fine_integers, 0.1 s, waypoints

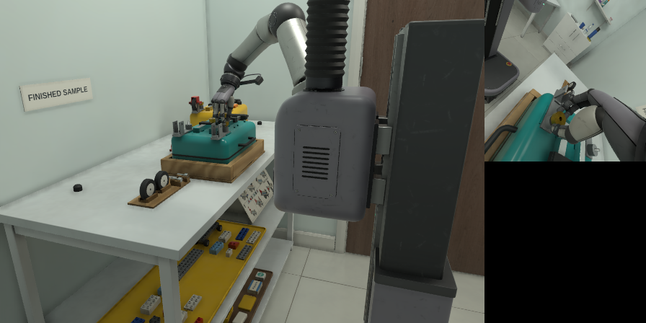R 405 -405 927, 1 0 -100, 22 98 0, 17, tips 12 23 104, 20 54 106, 5 53 105, -9 36 47. Base. Camera -30 613 1153, 33 -89 -31, -94 -34 -1
40486,-40464,92700,3409,31159,-42,1706,1232,2348,10411,2022,5376,10557,461,5252,10468,-851,3593,4689,0,0,0

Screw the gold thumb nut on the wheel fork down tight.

40421,-40453,92793,15181,27496,62,183,1627,4438,9665,1809,4117,10168,437,4373,10096,-848,3592,4687,-36,-19,1
